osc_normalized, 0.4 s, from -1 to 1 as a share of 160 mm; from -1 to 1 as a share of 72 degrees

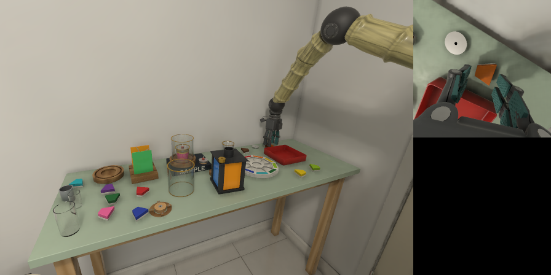R 847 -396 41, 0 0 -100, -8 -100 0, 57. Base. Camera 254 628 474, 71 -61 -35, -64 -76 2

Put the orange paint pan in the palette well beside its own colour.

[-0.001, -0.003, -0.075, 0.000, 0.000, 0.000, 0.00, 0.000, 0.000, 0.000]
